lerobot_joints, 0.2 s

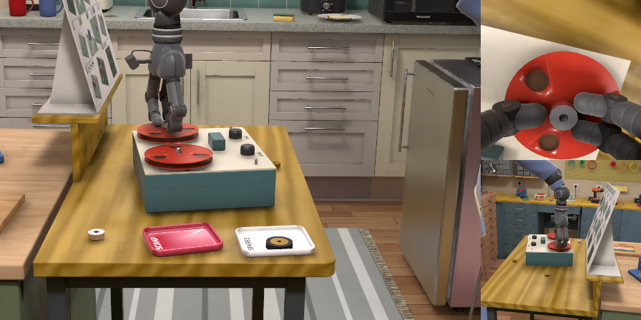R joints 134 14 -139 100 -48 35 -131, 790 -78 99, 0 0 -100, 53 -85 0, 25, tips 0 -26 158, 15 22 160, -15 22 160. Torso joints 549. Base. Camera 355 1443 512, 18 -94 -29, -98 -19 2
{"j1.pos": 133.5, "j2.pos": 14.3, "j3.pos": -138.6, "j4.pos": 100.4, "j5.pos": -48.3, "j6.pos": 35.0, "j7.pos": -131.2, "grip.pos": 16, "thumb_x.pos": 0.0, "thumb_y.pos": -25.6, "thumb_z.pos": 158.1, "index_x.pos": 15.2, "index_y.pos": 21.7, "index_z.pos": 159.6, "middle_x.pos": -15.2, "middle_y.pos": 21.8, "middle_z.pos": 159.6, "t1.pos": 548.8, "forward.pos": 0.0, "left.pos": 0.0, "turn_left.pos": 0.0}

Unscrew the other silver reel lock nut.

{"j1.pos": 131.0, "j2.pos": 16.3, "j3.pos": -134.2, "j4.pos": 99.4, "j5.pos": -53.9, "j6.pos": 33.6, "j7.pos": -106.6, "grip.pos": 17, "thumb_x.pos": 0.0, "thumb_y.pos": -26.1, "thumb_z.pos": 158.3, "index_x.pos": 15.2, "index_y.pos": 23.0, "index_z.pos": 159.6, "middle_x.pos": -15.2, "middle_y.pos": 24.0, "middle_z.pos": 159.6, "t1.pos": 548.8, "forward.pos": 0.0, "left.pos": 0.0, "turn_left.pos": 0.0}
